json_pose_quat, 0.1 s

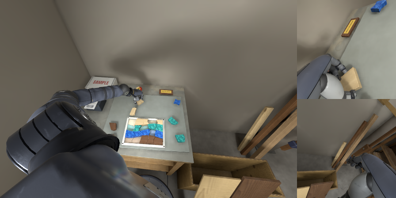R 487 -363 438, 0 0 -100, 100 0 0, 96, tips 15 -12 123, 21 106 124, 4 106 125, -13 107 122, -28 104 102. L 498 476 32, 0 0 -100, -100 1 0, 27, tips 15 -17 125, 15 -74 125, 6 -43 73, -10 -40 65, -21 -39 59. Head 40 50. Camera 109 50 736, 49 41 -77, 64 -77 0
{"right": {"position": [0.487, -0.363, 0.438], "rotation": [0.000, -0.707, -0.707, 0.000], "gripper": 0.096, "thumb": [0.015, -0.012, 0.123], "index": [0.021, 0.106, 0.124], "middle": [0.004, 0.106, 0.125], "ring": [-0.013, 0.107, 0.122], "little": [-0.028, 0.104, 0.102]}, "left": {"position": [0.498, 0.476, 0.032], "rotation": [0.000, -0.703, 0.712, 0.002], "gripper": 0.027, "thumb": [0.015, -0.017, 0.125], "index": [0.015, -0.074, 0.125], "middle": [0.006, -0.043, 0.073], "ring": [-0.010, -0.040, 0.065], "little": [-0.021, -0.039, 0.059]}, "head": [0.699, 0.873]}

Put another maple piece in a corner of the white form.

{"left": {"position": [0.498, 0.476, 0.033], "gripper": 0.011, "thumb": [0.016, -0.038, 0.120], "index": [0.017, -0.053, 0.120], "middle": [0.006, -0.043, 0.070], "ring": [-0.010, -0.040, 0.062], "little": [-0.021, -0.039, 0.056]}}
